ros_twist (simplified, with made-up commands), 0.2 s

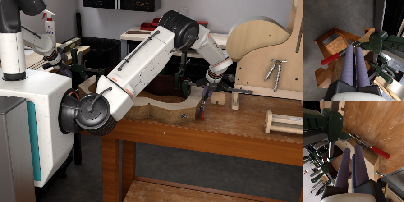R 760 -527 118, 56 18 -81, -26 -89 -38, 16. L 819 194 105, 57 -26 -78, 78 -10 61, 10. Camera -821 -591 712, 90 19 -38, 22 -97 4

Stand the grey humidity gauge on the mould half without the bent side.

right_twist: {linear: {x: -0.034, y: 0.202, z: 0.127}, angular: {x: -0.26, y: 0.25, z: 0.48}}
right_gripper: {position: 0.016}
left_twist: {linear: {x: -0.092, y: 0.041, z: 0.126}, angular: {x: -0.04, y: -0.01, z: 0.00}}
left_gripper: {position: 0.050}
